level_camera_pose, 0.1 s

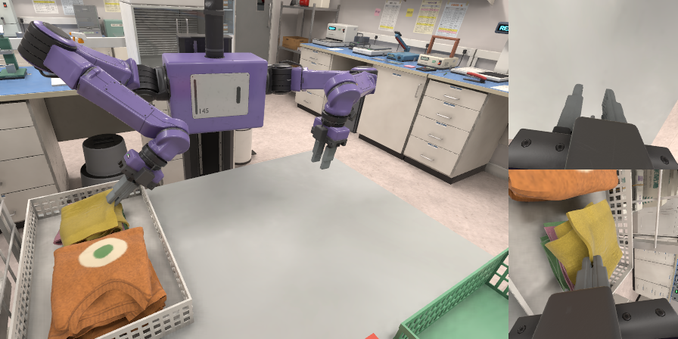R -322 440 576, -66 65 -38, -56 -76 -33, 3. L 217 402 746, -8 100 4, -49 -8 87, 30. Base. Camera 1319, 3 51 86, 100 -5 0
R420610394434565462444424467003 L554601436492600504451492587030 B500500500

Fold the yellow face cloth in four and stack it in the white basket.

R420612396436564458447423464000
